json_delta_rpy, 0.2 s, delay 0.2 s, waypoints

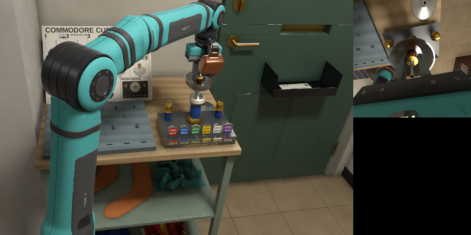R 619 -315 999, 0 0 -100, 31 -95 0, 27. Camera -502 -244 1590, 82 0 -57, 5 -100 8

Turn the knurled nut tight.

{"arm": {"position": {"x": 0.5, "y": 0.0, "z": 0.1}, "rotation": {"roll": 0.1, "pitch": 0.1, "yaw": -12.9}, "grip": 0.32}}
